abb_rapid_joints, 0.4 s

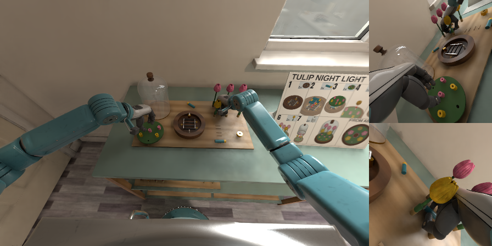R joints 41 18 -31 78 21 -61 15, 621 -174 11, 7 1 -100, 98 20 7, 2, tips 18 34 106, 18 58 108, 7 44 65. L joints 47 48 -55 118 39 -68 35, 479 169 74, 0 0 -100, -91 42 0, 28, tips 15 -25 124, 23 -68 125, 6 -68 125. Torso joints 302. Base. Camera 144 2 548, 59 1 -81, 2 -100 0
T_ROB_R: MoveAbsJ [41.5,17.5,-31.0,78.0,20.5,-60.6,15.2], vmax, fine, tool0;
T_ROB_R: g_MoveTo 2.1;
T_ROB_R: Set_thumb [17.8,33.9,105.7];
T_ROB_R: Set_index [18.3,58.3,108.0];
T_ROB_R: Set_middle [6.7,43.7,65.3];
T_ROB_L: MoveAbsJ [47.2,47.6,-55.1,117.6,39.0,-67.7,35.0], vmax, fine, tool0;
T_ROB_L: g_MoveTo 27.6;
T_ROB_L: Set_thumb [14.9,-25.2,124.4];
T_ROB_L: Set_index [23.4,-67.8,125.4];
T_ROB_L: Set_middle [6.0,-67.9,125.3];
Set_torso [302.0];
Set_base [0.0,0.0,0.0];

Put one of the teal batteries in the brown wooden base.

T_ROB_R: MoveAbsJ [36.3,20.8,-29.1,88.3,18.2,-60.3,18.1], vmax, fine, tool0;
T_ROB_R: g_MoveTo 0.0;
T_ROB_R: Set_thumb [17.8,35.5,104.5];
T_ROB_R: Set_index [18.4,54.2,106.2];
T_ROB_R: Set_middle [6.7,43.7,65.2];
T_ROB_L: g_MoveTo 28.1;
T_ROB_L: Set_thumb [14.9,-24.9,124.9];
T_ROB_L: Set_index [23.4,-68.0,125.5];
T_ROB_L: Set_middle [5.9,-68.1,125.3];
Set_base [0.0,0.1,0.0];
